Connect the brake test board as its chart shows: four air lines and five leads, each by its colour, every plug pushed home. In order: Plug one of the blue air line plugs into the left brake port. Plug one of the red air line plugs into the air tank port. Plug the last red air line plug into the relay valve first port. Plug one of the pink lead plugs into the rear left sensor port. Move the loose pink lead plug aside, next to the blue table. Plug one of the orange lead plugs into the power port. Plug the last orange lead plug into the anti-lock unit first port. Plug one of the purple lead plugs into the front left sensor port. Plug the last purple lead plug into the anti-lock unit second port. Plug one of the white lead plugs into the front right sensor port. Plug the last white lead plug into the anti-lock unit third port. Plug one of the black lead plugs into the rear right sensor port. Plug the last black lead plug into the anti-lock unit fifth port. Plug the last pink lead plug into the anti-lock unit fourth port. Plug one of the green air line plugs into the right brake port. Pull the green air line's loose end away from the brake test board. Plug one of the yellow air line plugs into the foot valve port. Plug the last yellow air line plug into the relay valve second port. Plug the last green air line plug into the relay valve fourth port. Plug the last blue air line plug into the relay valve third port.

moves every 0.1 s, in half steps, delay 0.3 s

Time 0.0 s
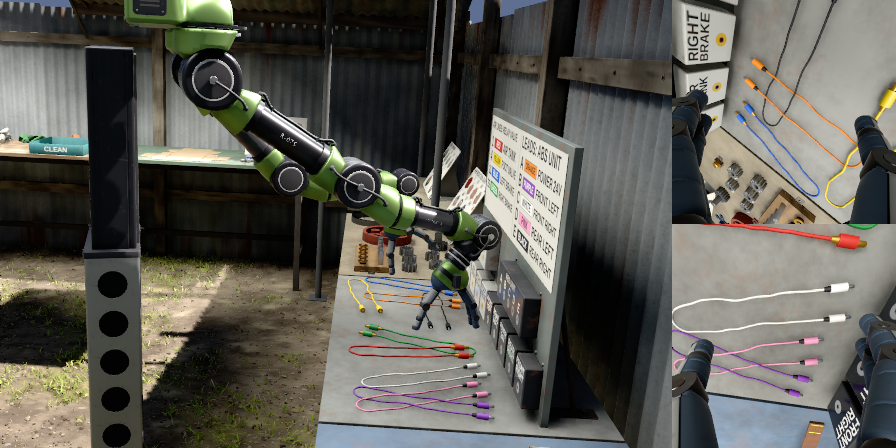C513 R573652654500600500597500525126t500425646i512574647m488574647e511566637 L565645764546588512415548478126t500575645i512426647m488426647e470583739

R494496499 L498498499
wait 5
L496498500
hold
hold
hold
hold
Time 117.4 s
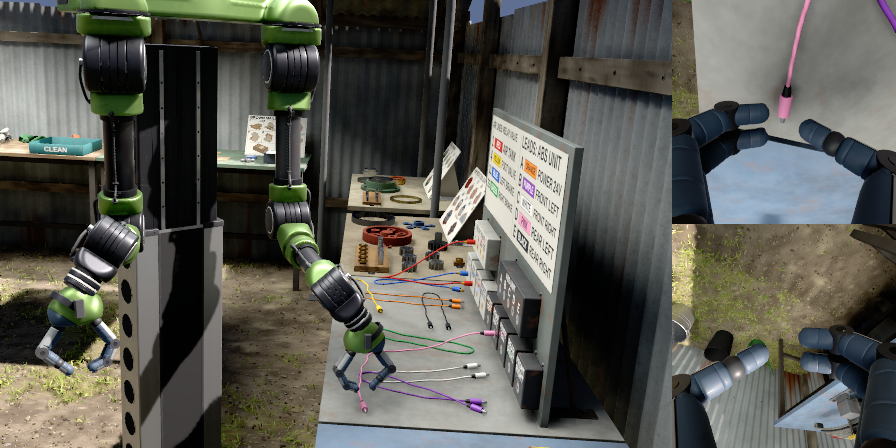C513 R395639540513597477587500549024t500479630i512520630m488520630e384601644 L523676609503599484599500516024t500521630i512480631m488480631e474603694

L525498555500490500500
L542496592500482500500
L554494618500476500500
L562494635500472500500
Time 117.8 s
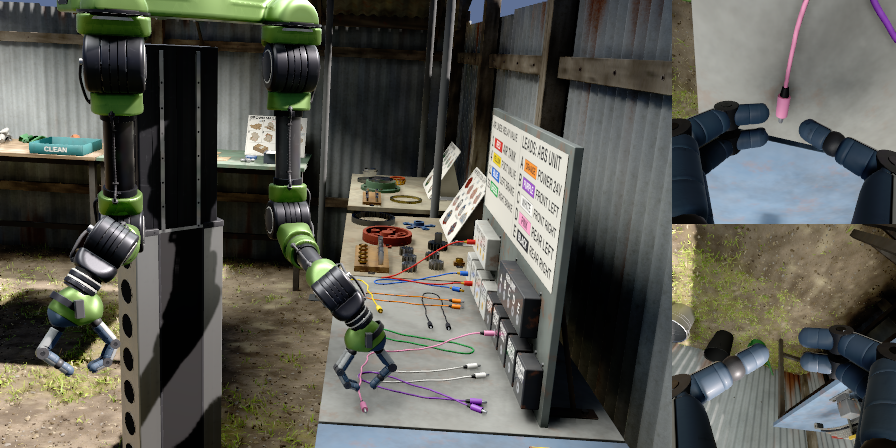C513 R395639540513597478587500549024t500479630i512520630m488520630e384601644 L524676611503599485598500518024t500521630i512480631m488480631e474603695

L565494642500470500500
L566494644501470498500
L566492644501470498500
L566492644501470498500
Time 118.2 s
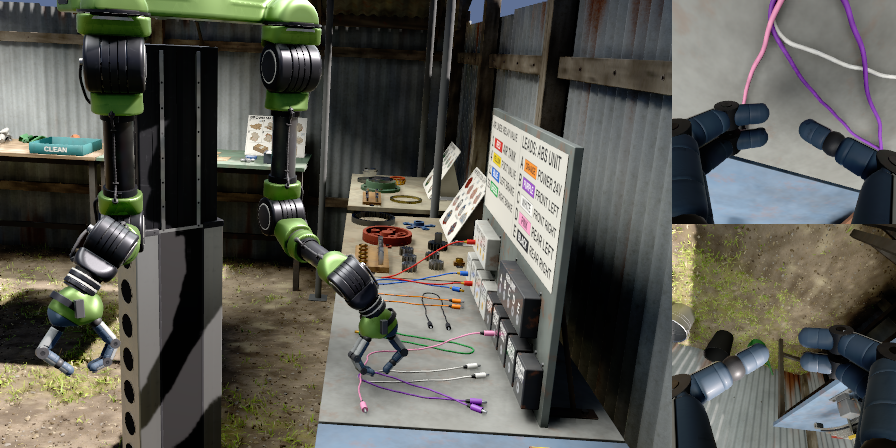C513 R395638541513597477587500549024t500479630i512520630m488520630e384601644 L533675631505599485595500531024t500521630i512480631m488480631e469602704

L566494644501470498500
L566494644501468498500
L566494647501468498500
L568492645501470498500
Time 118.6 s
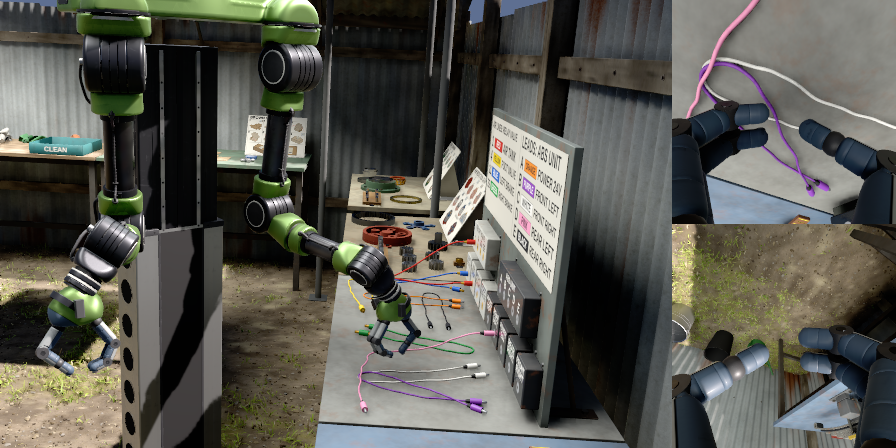C513 R395639540513597477587500549024t500479630i512520630m488520630e384601644 L545674655507599486588501547024t500521630i512480631m488480631e461601708

L568492645501470498500
L568494645501470498500
L568494645503470499500
L569494646503470499500
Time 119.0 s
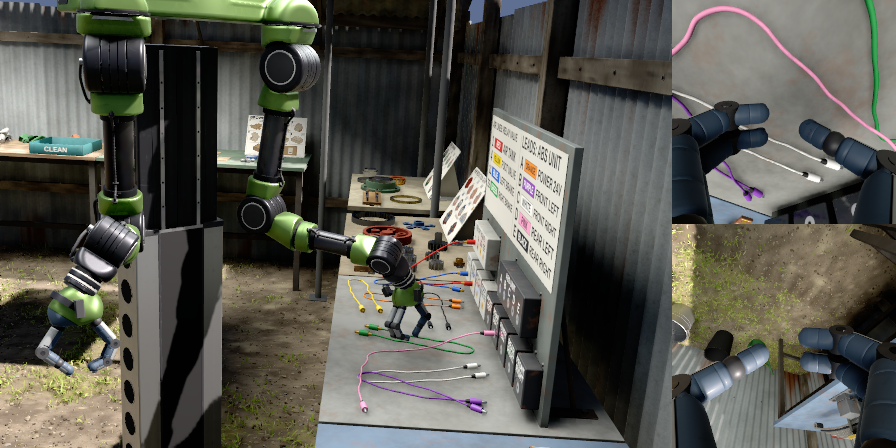C513 R395638540513597477587500549024t500479630i512520630m488520630e384601644 L557673679509599487578501562024t500521630i512480631m488480631e457601704

L569492646503470499500
L569494646503470499500
L569492646503470499500
L569492646503468499500
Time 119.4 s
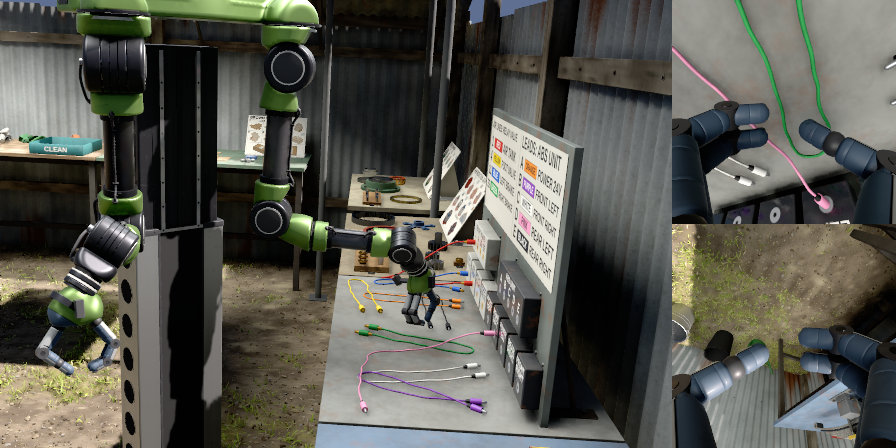C513 R395639540513597477587500549024t500479630i512520630m488520630e384601644 L568672704512599489566501575024t500521630i512480631m488480631e464602698

L569492646501468498500
L569492644501470498500
L565494642501470498500
L562496635502472501500
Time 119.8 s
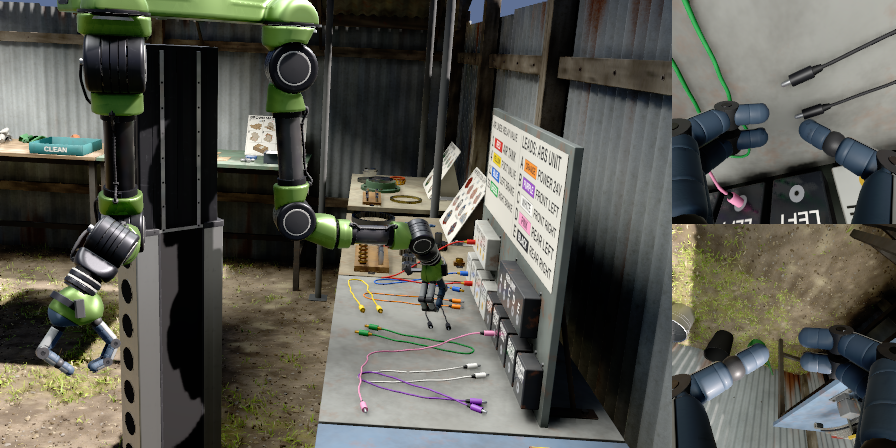C513 R395638541513597477587500549024t500479630i512520630m488520630e384601644 L580671728513599491552501586024t500521630i512480631m488480631e478603699

L559498628502474501500
L554504618502476501500
L547512607501478498500
L535526580501482498500
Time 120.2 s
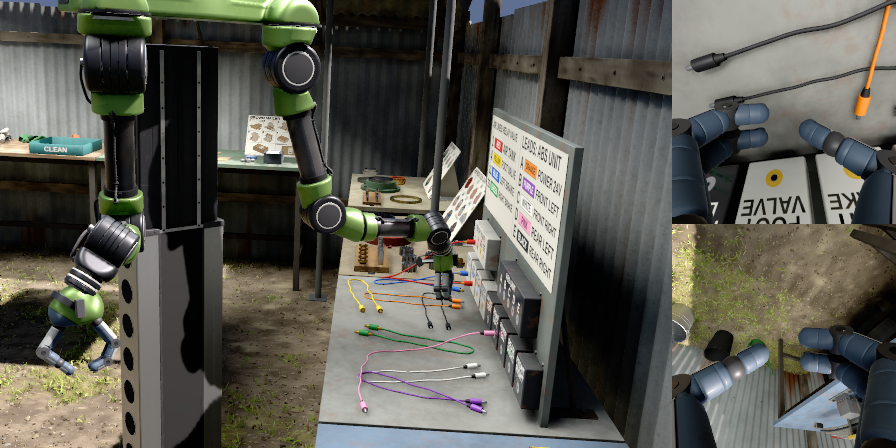C513 R395638541513597477587500549024t500479630i512520630m488520630e384601644 L592671752515599494536501593024t500521630i512480631m488480631e496599706

L523534554
L511526528
L503512511
L499502502
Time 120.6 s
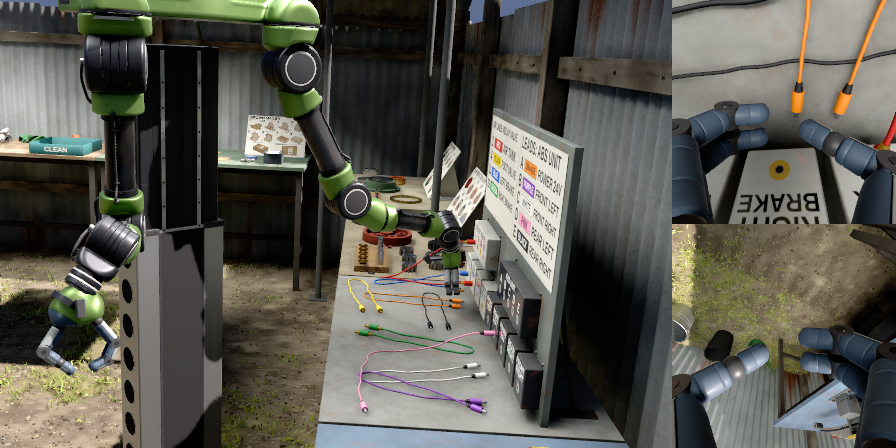C513 R395638541513597477587500549024t500479630i512520631m488520630e384601644 L600674769515599495524501597024t500521630i512480631m488480631e512592717

hold
L498498499500498500500
hold
hold
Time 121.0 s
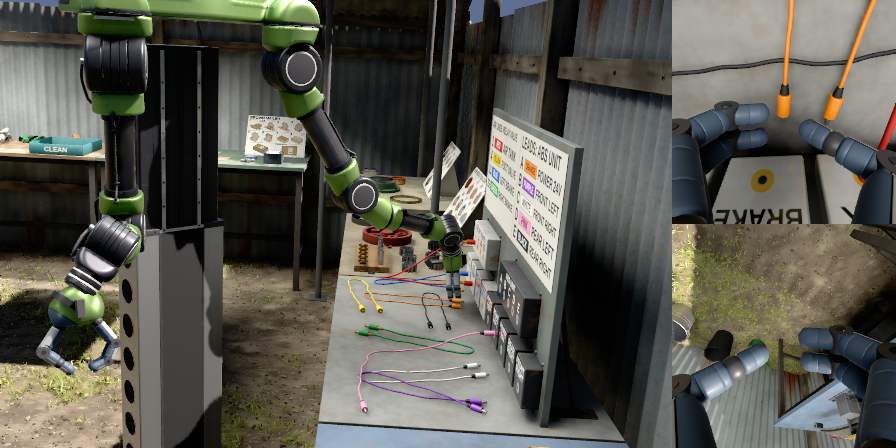C513 R395638541513597477587500549024t500479630i512520630m488520630e384601644 L601677771516599496523500597024t500521630i512480631m488480631e517589720

L497498501
L498508499500502500500
L500528500502506501500
L503544499
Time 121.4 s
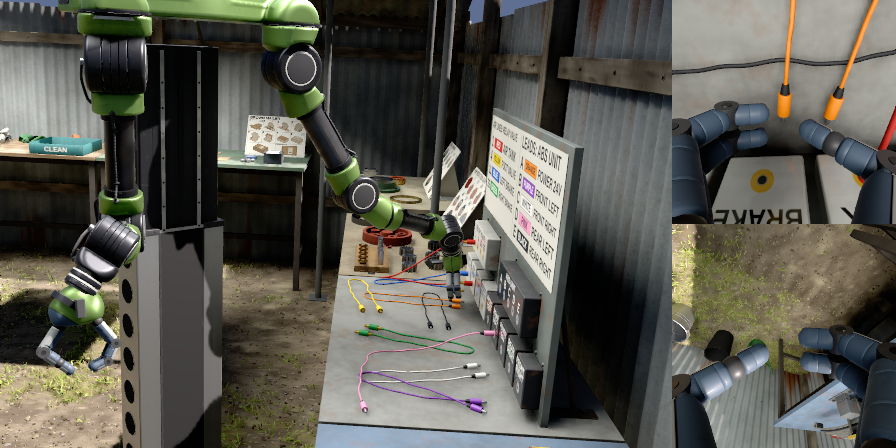C513 R395638541513597477587500549024t500479630i512520630m488520630e384601644 L601677771516599496523500597024t500521630i512480631m488480631e517589720

L502552501
L498544499501502498500
L496526500
hold
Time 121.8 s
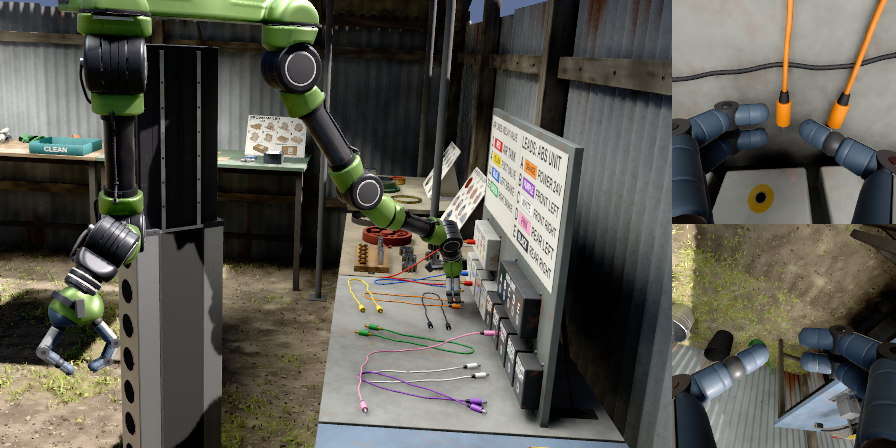C513 R395638541513597477587500549024t500479630i512520630m488520630e384601644 L602682771515599496525500597024t500521630i512480631m488480631e520587722

hold
Lt500501500
hold
Lt500496500i500504500m500504500
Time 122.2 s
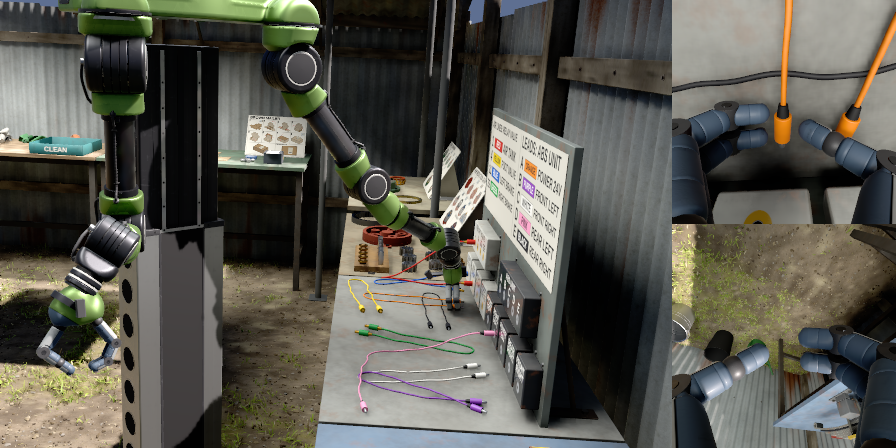C513 R395638541513597477587500549024t500479630i512520630m488520630e384601644 L602686771516599497526499597024t500521630i512480630m488480631e525583724

Lt500495500m500505500
Li500505500m500505500
Lt500495500i500504500m500505500
Lt500495500i500504500m500505500
Li500504500m500505500
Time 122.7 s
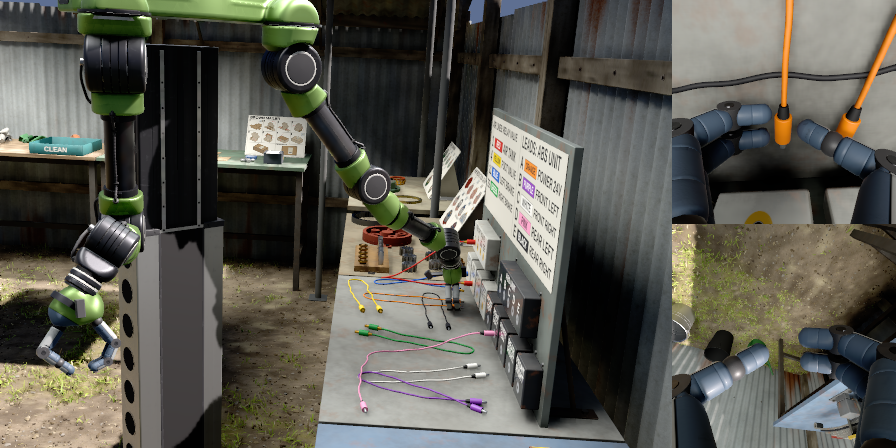C513 R395638541513597477587500549024t500479630i512520630m488520630e384601644 L602687771516599497526499597018t500518629i512483630m488482631e525583724

Lt500501500i500499500m500505500
Lt500494496i500504498m500505497
Lt500486491i500510495m500509494
Lt500481486i500514492m500513491
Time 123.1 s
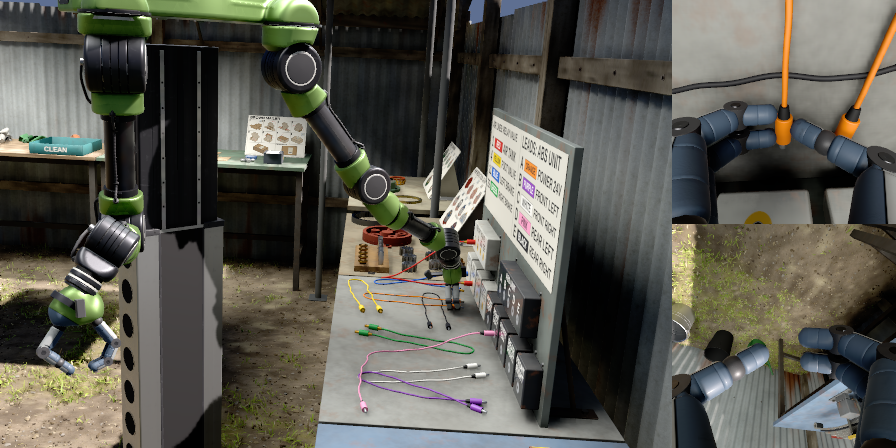C513 R395638541513597477587500549024t500479630i512520630m488520630e384601644 L602687772516599497526499597010t500514629i512486630m488487631e525583724

L497496501501500498500t500483488
L497484501506500487500i500514492m500514491
L494468499513500475500t500485490
L486442500517500468500
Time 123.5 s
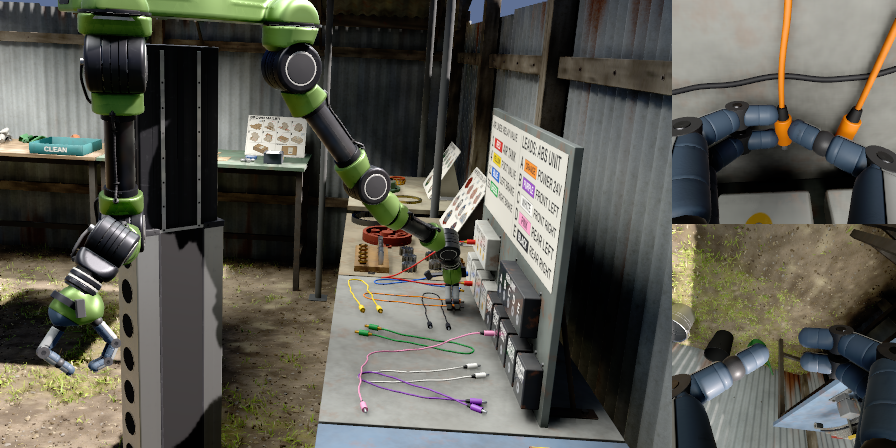C513 R395638541513597477587500549024t500479630i512520630m488520630e384601644 L601687771515599497526499597006t500511627i512487629m488489630e525583724

L472412504523498467500
L457388513525496471500
L442376518526492476500
L431372523527488484500
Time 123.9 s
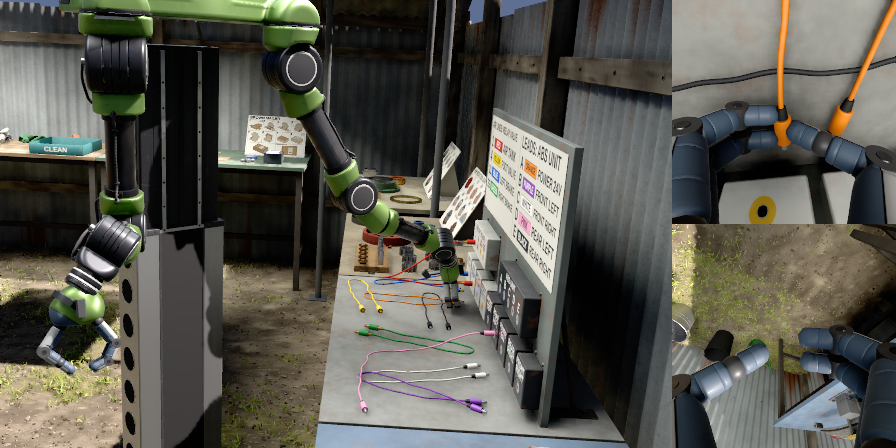C513 R395638541513597477587500549024t500479630i512520631m488520630e384601644 L601683772526597502525491596005t500510626i512487629m488489630e514591718

L424370528525486487500
L423366530523484489500t500486491i500515492m500515491
L422364531522484490500
L423362530521482492500
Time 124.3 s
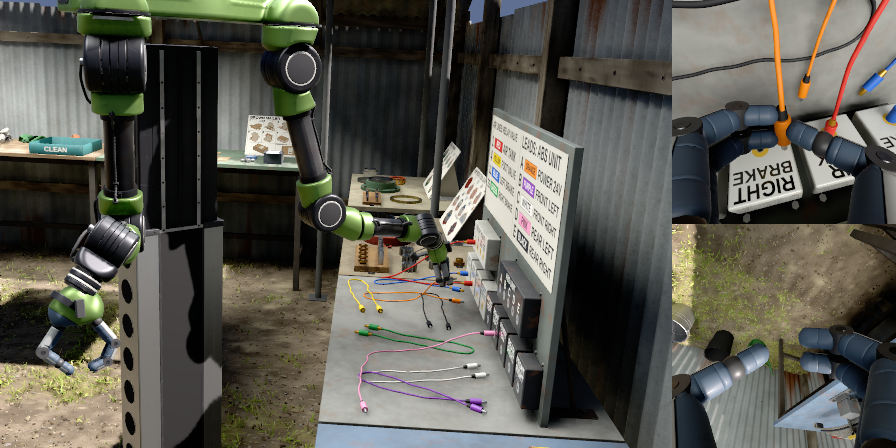C513 R395638541513597477587500549024t500479630i512520630m488520630e384601644 L593663774539590517519474595005t500510626i512487629m488489630e493600709

L424362528520482491500
L427362527520480491500
L430360525520480491500
L436358524518480490500
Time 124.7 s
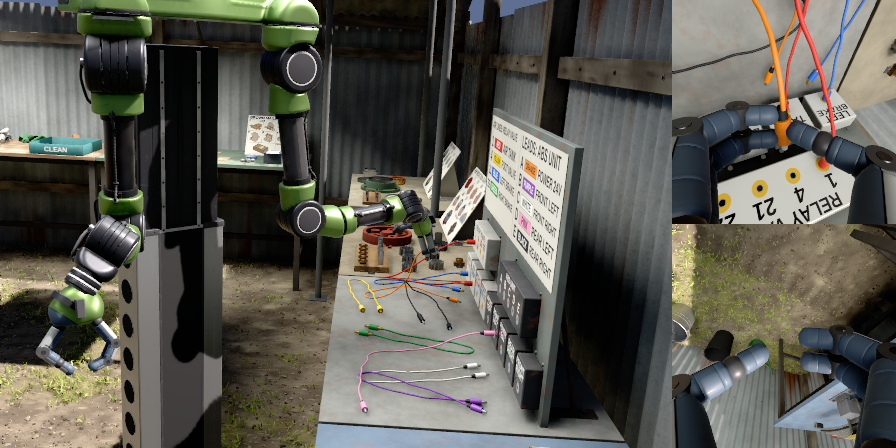C513 R395638541513597477587500549024t500479630i512520630m488520630e384601644 L580640780542585532509461592005t500510627i512488630m488489630e481602702

L443356519516482489500
L456352515517484487500
L466350509516484486500
L476348504515486483500t500486492i500515491m500515490
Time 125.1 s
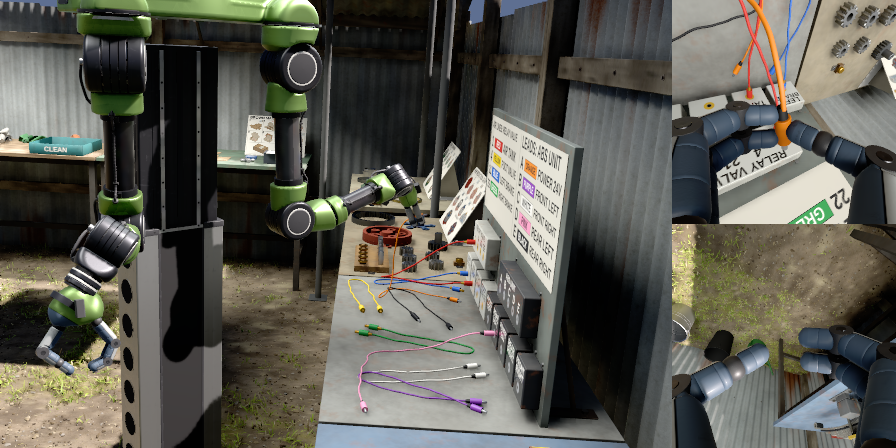C513 R395638541513597477587500549024t500479630i512520630m488520630e384601644 L569616784542578546496451587005t500510627i512488630m488489630e475603699

L485346498515488483500
L494346491514492481500
L502344489514494478500
L508346486512494477500
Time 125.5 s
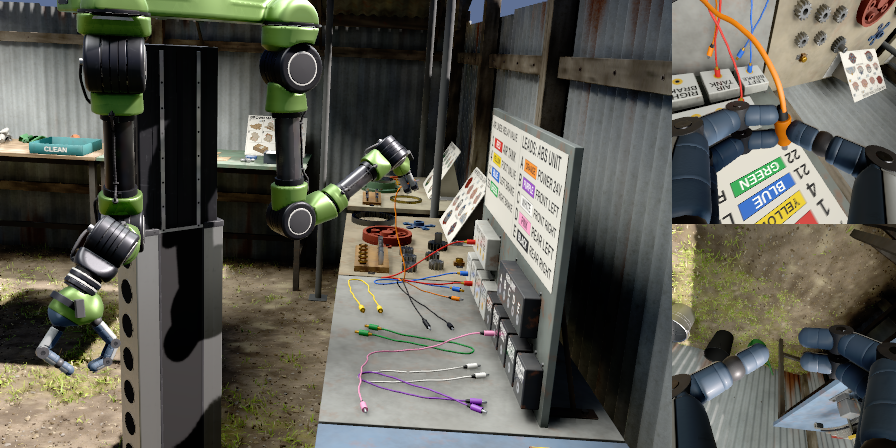C513 R395638541513597477587500549024t500479630i512520630m488520630e384601644 L562591787544570557483444581005t500510627i512488630m488489630e477603700

L512346484512494477500
L515348483510496476500
L516346482510496473500
L516346482506496471500
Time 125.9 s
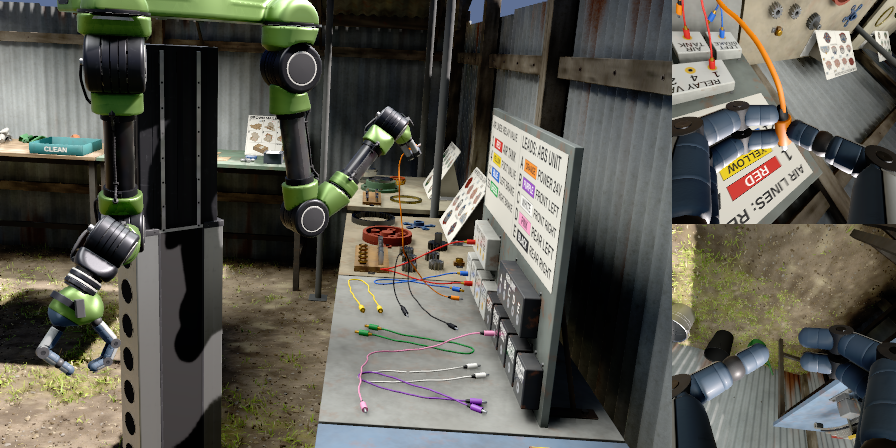C513 R395638541513597477587500549024t500479630i512520630m488520630e384601644 L562564785549559564473440575005t500511627i512488630m488489630e486601705

L516346482505498470500
L515348483503498472500
L515352483502498473500
L512366484500498477500t500486493i500515490m500515489
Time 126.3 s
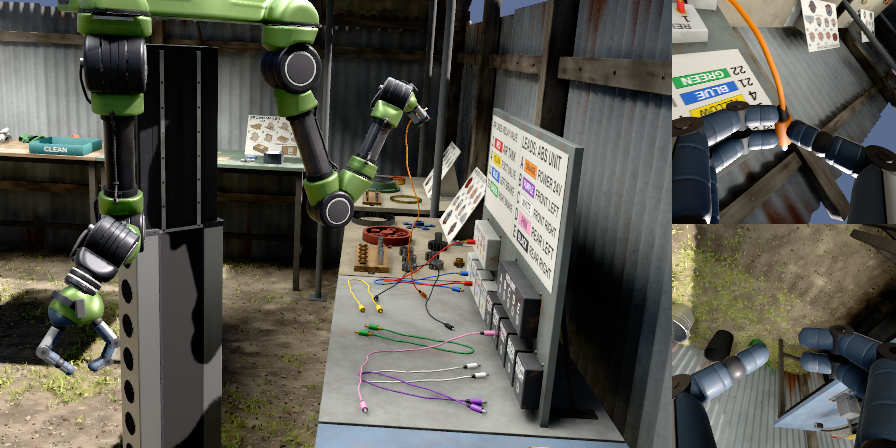C513 R395638541513597477587500549024t500479630i512520630m488520630e384601644 L566538782555547569462441571005t500511627i512488630m488489630e503596713

L510392487500500481500
L505426492501500487500
L500460496
hold
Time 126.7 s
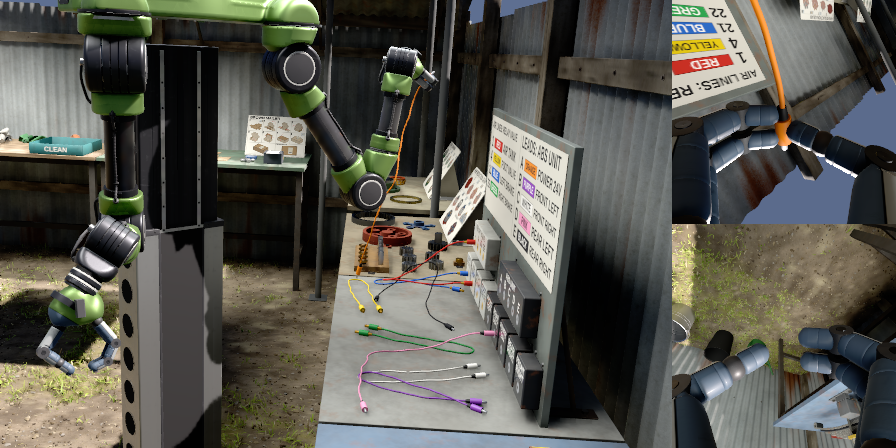C513 R395638541513597477587500549024t500479630i512520631m488520630e384601644 L569512779561537570452447570005t500511627i512488630m488489630e524584720

hold
hold
hold
hold
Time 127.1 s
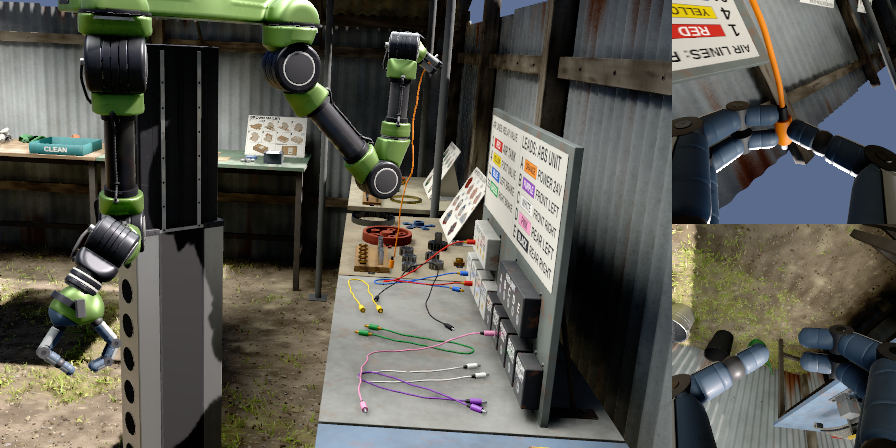C513 R395638541513597477587500549024t500479630i512520630m488520630e384601644 L570503778563534570449450570006t500511628i512488630m488489630e532578722

hold
L493498500
hold
hold
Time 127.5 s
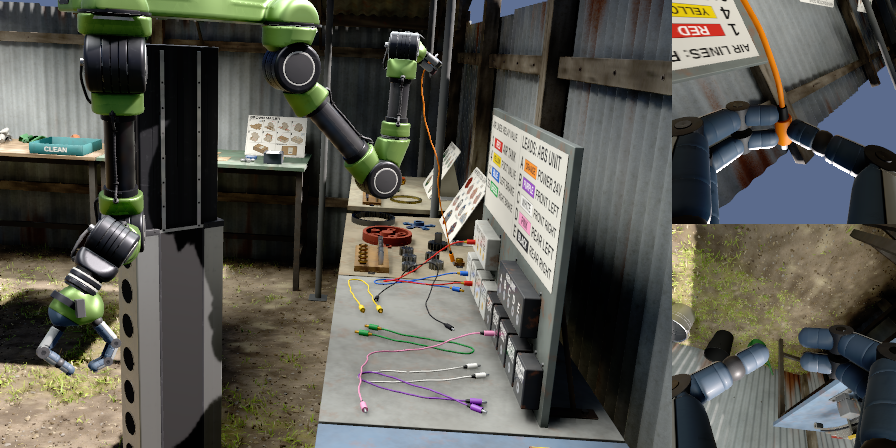C513 R395638541513597477587500549024t500479630i512520630m488520630e384601644 L570503778563533570449450570006t500511628i512488630m488489630e532578722

hold
hold
hold
hold
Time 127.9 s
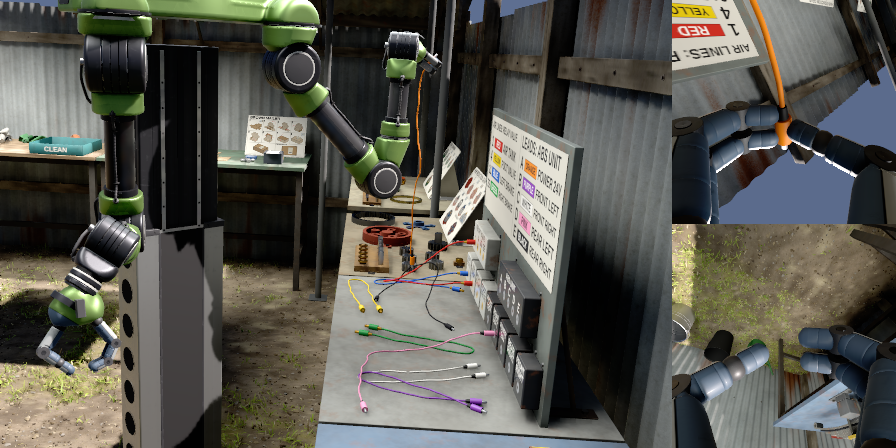C513 R395638541513597477587500549024t500479630i512520630m488520630e384601644 L570503778563533570449450570006t500511628i512488630m488489630e532578722

hold
hold
hold
hold
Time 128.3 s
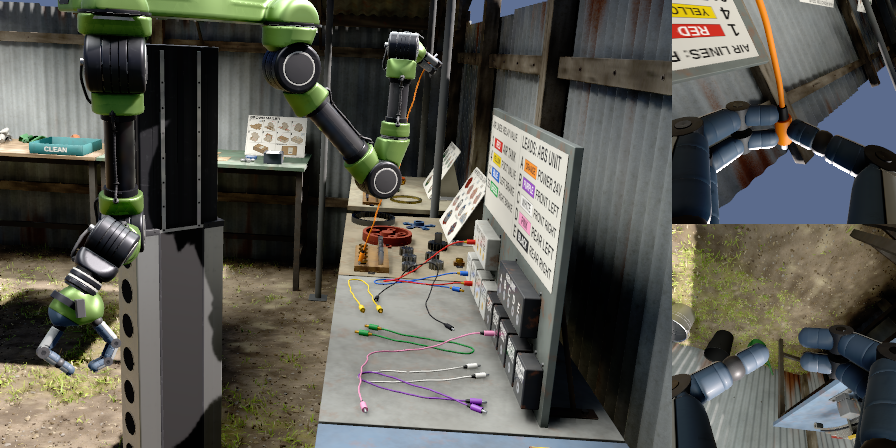C513 R395638541513597477587500549024t500479630i512520630m488520630e384601644 L570503778563533570449450570006t500511628i512488630m488489630e532578722

hold
hold
hold
Lt500487493m500516488
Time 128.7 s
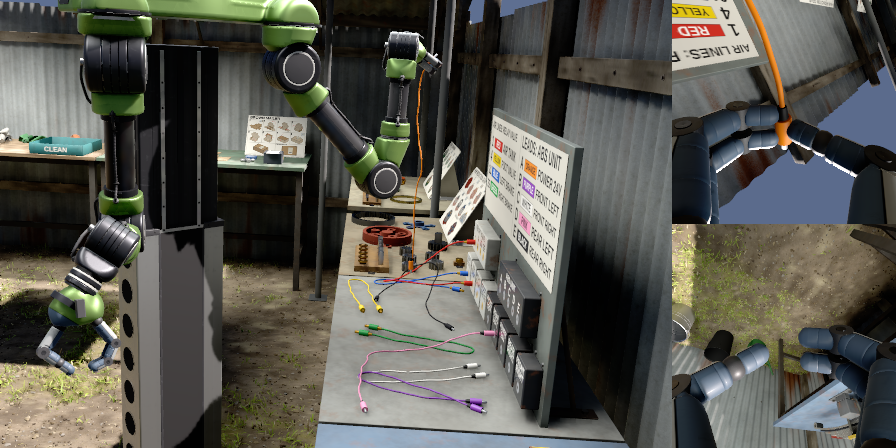C513 R395638541513597477587500549024t500479630i512520630m488520630e384601644 L570503778563533570449450570006t500511628i512488630m488489630e532578722

hold
hold
hold
hold
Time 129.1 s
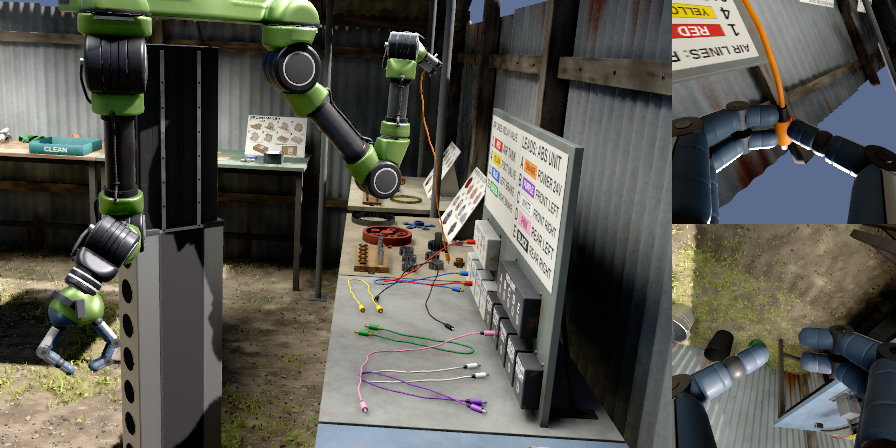C513 R395638541513597477587500549024t500479630i512520630m488520630e384601644 L570503778563533570449450570006t500511628i512488630m488489630e532578722

hold
hold
hold
hold
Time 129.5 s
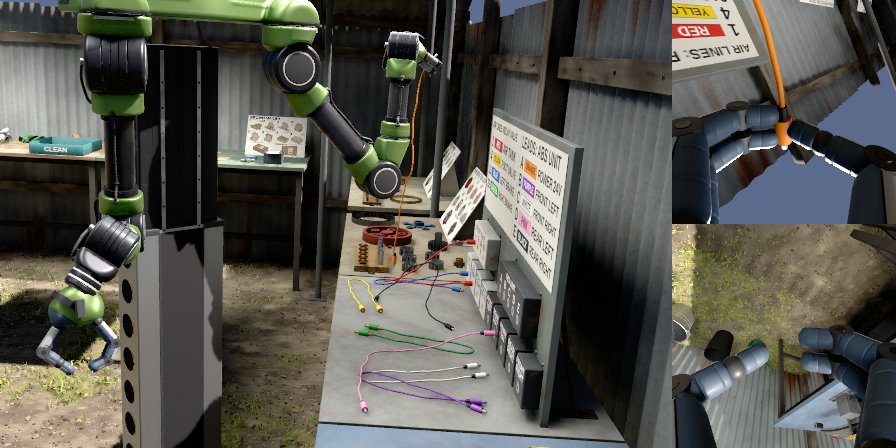C513 R395638541513597477587500549024t500479630i512520630m488520630e384601644 L570503778563533570449450570006t500511628i512488630m488489630e532578722

hold
hold
hold
hold
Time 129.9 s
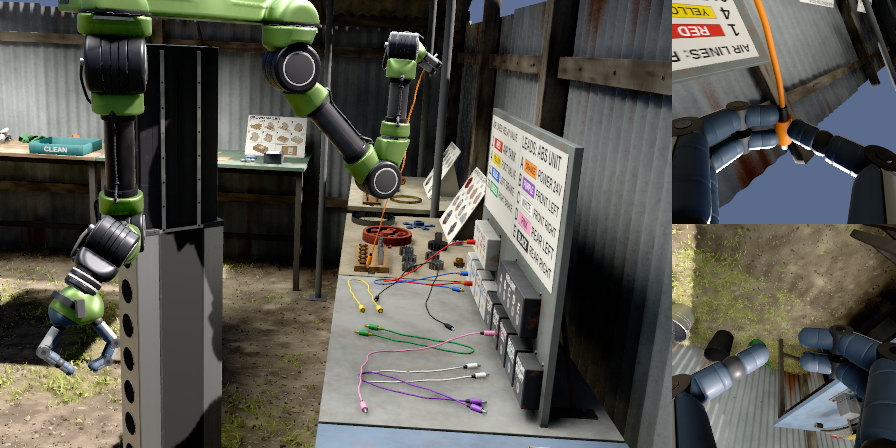C513 R395638541513597477587500549024t500479630i512520630m488520630e384601644 L570503778563533570449450570006t500511628i512488630m488489630e532578722

hold
hold
hold
hold
